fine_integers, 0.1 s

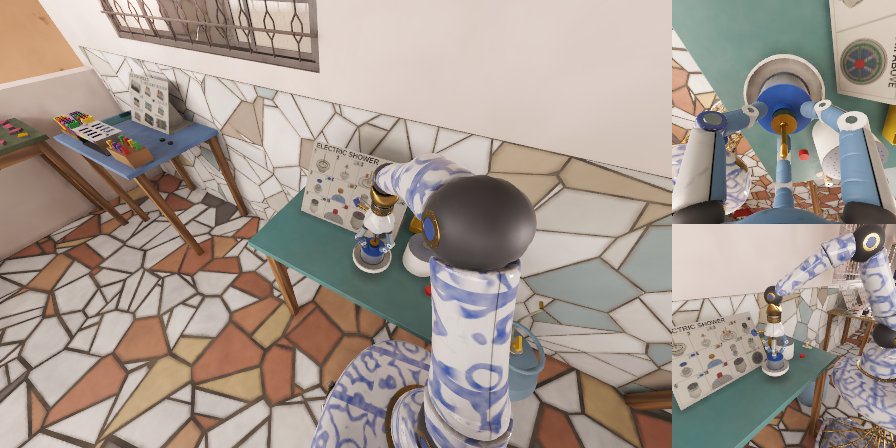R 466 202 948, 0 0 -100, 54 -84 0, 45, tips 0 -30 146, 26 15 147, -26 15 147. Base. Camera 14 177 1528, 63 22 -75, 33 -94 0
46595,20214,94782,30157,8787,-70,4471,0,-3031,14649,2626,1515,14667,-2636,1522,14659,0,0,0

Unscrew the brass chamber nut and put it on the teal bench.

46601,20225,94857,30195,8654,-71,3835,0,-2531,14649,2226,1215,14667,-2236,1322,14659,-3,4,2
